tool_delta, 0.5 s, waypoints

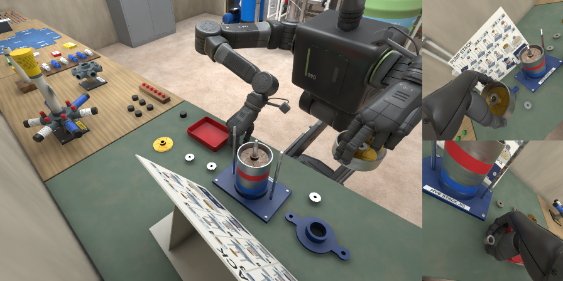R 76 567 563, 0 100 0, -81 0 -59, 16, tips 14 29 124, 24 60 125, 6 60 126, -10 43 56, -22 41 51. L 283 339 323, 0 100 0, 85 0 52, 84, tips 15 2 125, 24 -98 127, 6 -96 126, -10 -43 56, -22 -42 50. Camera 583, -3 69 72, 100 5 0

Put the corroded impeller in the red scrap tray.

R501500472500500500514t501495500i500508500m500509500r500498503l501497504 L500500499500500500485t501471500i499511502m500518498r500500500l500500500
